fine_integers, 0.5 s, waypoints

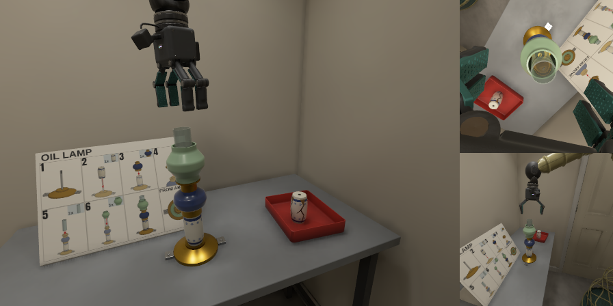R 826 -4 381, 2 0 -100, 96 27 2, 112. Base. Camera 352 82 422, 88 -36 -30, -39 -92 -5
82646,-405,38066,18901,24979,200,11154,0,0,0

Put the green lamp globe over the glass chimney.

74914,-328,41461,18935,25022,77,11200,-5,0,-3
